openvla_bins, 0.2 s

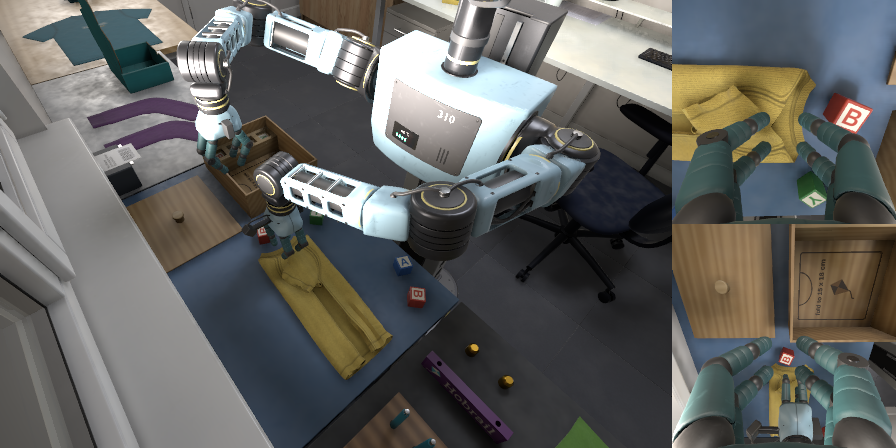R -241 -143 775, -4 63 78, 76 -48 43, 25, tips 18 -20 131, 19 21 131, -19 20 131, -19 -20 131. L -117 47 815, -4 63 78, -61 -63 47, 29, tips 18 22 131, 19 -22 131, -19 -22 131, -19 22 131. Base. Camera 716, 4 -63 -78

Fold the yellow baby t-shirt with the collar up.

128 128 128 128 128 128 56 128 128 128 128 128 128 128 128 128 128 128 128 127 129 130 126 129 127 65 128 128 128 128 128 128 128 128 128 128 128 128 128 128 128
